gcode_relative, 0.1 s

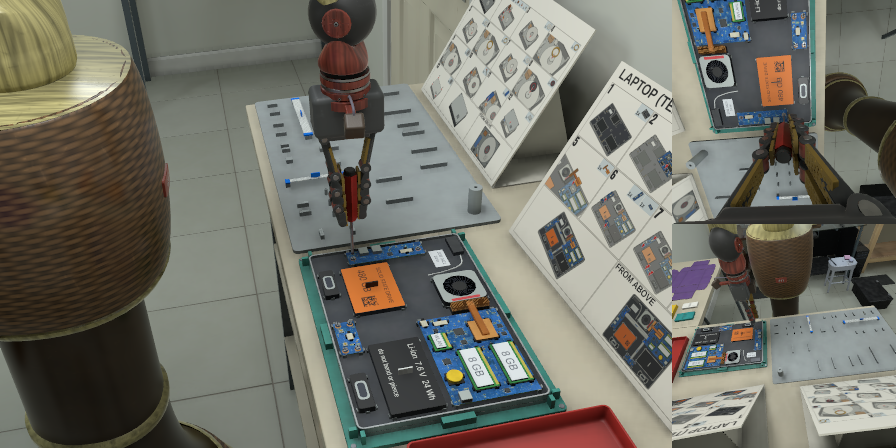R 470 -121 965, 0 0 -100, -100 -6 0, 16. Camera 384 -1005 1539, 6 82 -56, 99 -10 -5

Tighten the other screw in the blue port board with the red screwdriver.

G91 G1 X-0.2 Y0.0 Z-0.5 A0.0 B0.0 C0.0 S0.0
